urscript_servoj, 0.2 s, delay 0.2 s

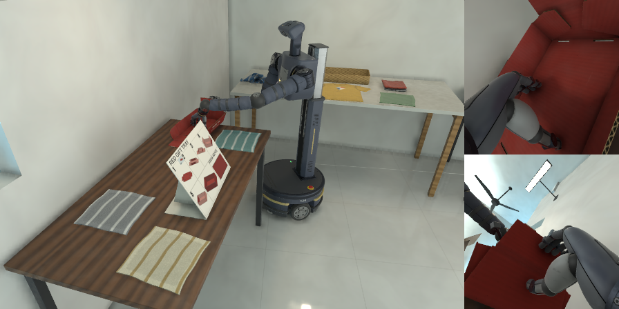R joints 14 10 -5 76 139 -59 -112, 583 -97 867, 57 81 -10, 6 8 100, 62, tips 15 8 125, 21 86 125, 4 85 126, -12 86 122, -27 88 109. L joints 73 13 -76 38 104 -59 -57, 695 64 795, 1 -3 -100, -34 94 -3, 96, tips 15 11 123, 21 -105 125, 4 -106 125, -13 -107 121, -28 -104 102. Torso joints 615. Base. Camera 920 1997 1703, -19 -85 -50, -97 22 -1
servoj([0.2480, 0.1743, -0.0864, 1.3233, 2.4205, -1.0299, -1.9594]) # right
rq_move(90) # right
set_thumb([0.015, 0.008, 0.125]) # right
set_index([0.021, 0.086, 0.125]) # right
set_middle([0.004, 0.085, 0.126]) # right
set_ring([-0.012, 0.086, 0.122]) # right
set_little([-0.027, 0.088, 0.109]) # right
servoj([1.2814, 0.2253, -1.3232, 0.6573, 1.8138, -1.0247, -0.9997]) # left
rq_move(0) # left
set_thumb([0.015, 0.011, 0.123]) # left
set_index([0.021, -0.105, 0.125]) # left
set_middle([0.004, -0.106, 0.125]) # left
set_ring([-0.013, -0.107, 0.121]) # left
set_little([-0.028, -0.104, 0.102]) # left
set_torso([0.615])
set_base([0.000, 0.000, 0.0000])

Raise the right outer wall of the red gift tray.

servoj([0.2965, 0.3101, -0.2486, 1.4709, 2.2736, -0.7566, -1.7338]) # right
rq_move(89) # right
set_index([0.021, 0.085, 0.125]) # right
set_middle([0.004, 0.086, 0.125]) # right
servoj([1.2746, 0.2144, -1.3193, 0.6321, 1.8197, -1.0280, -1.0205]) # left
set_thumb([0.015, 0.008, 0.124]) # left
set_index([0.021, -0.106, 0.123]) # left
set_middle([0.004, -0.107, 0.125]) # left
set_torso([0.614])
